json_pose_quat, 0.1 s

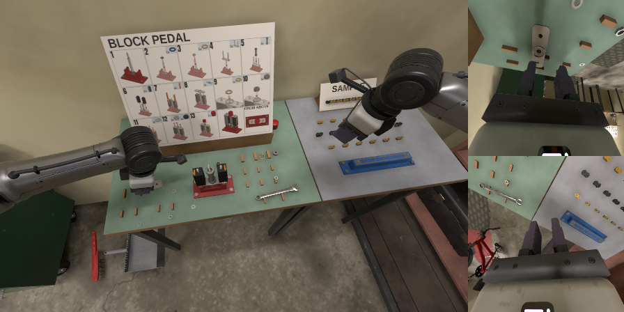R 482 -317 203, 13 11 -98, 67 -75 0, 21. L 482 214 65, -3 34 -94, -99 -11 0, 35. Base. Head -8 60. Camera 226 -10 605, 49 -7 -87, -14 -99 0
{"right": {"position": [0.482, -0.317, 0.203], "rotation": [0.029, -0.930, -0.356, -0.083], "gripper": 0.021}, "left": {"position": [0.482, 0.214, 0.065], "rotation": [0.117, -0.733, 0.658, 0.128], "gripper": 0.035}, "base": [0.000, 0.000, 0.000], "head": [-0.144, 1.049]}

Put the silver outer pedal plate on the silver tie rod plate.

{"left": {"position": [0.488, 0.213, 0.064], "rotation": [0.103, -0.737, 0.660, 0.103]}}
